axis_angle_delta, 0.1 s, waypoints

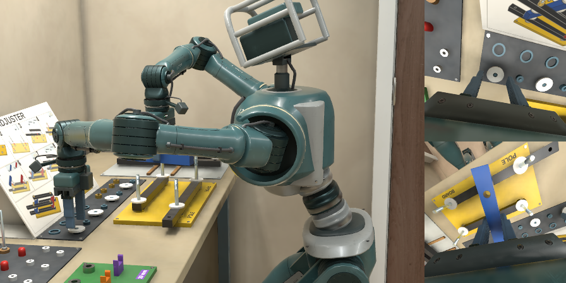R 356 3 145, 0 0 -100, 22 98 0, 25. L 499 240 40, 0 0 -100, 1 -100 0, 51. Base. Camera -96 1515 516, 19 -96 -21, -98 -19 -2

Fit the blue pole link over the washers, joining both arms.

right position: -1.2 7.0 0.2; rotation: 0.07 -0.11 0.99 1.4; gripper: 1.2
left position: 0.0 0.0 0.0; rotation: -0.56 -0.57 0.60 0.6; gripper: 5.1
base: 0.1 0.0 0.0
